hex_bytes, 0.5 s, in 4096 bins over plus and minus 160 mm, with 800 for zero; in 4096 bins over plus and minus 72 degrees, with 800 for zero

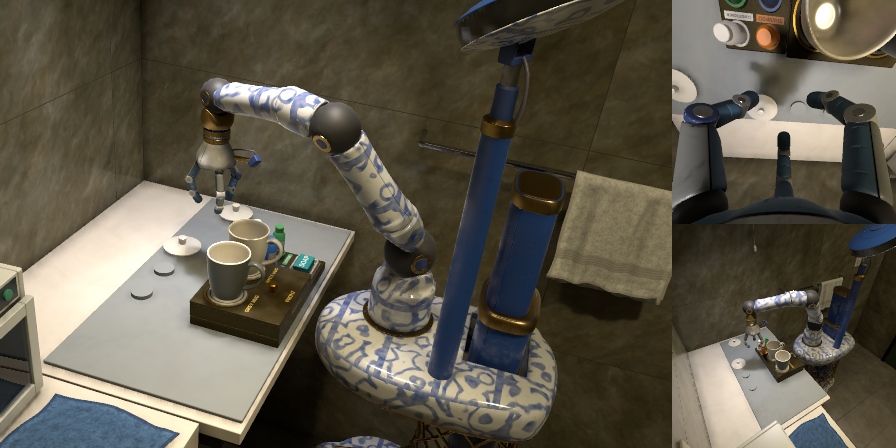R -192 776 1458, 1 100 -1, -66 0 -75, 62, tips 0 -40 147, 33 19 147, -33 19 147. Base. Camera 1798, 6 48 87, 99 -11 0

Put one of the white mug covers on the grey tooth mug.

3637C5B138037F4876C5D80087F7F47817B57E88787B47E8800800800
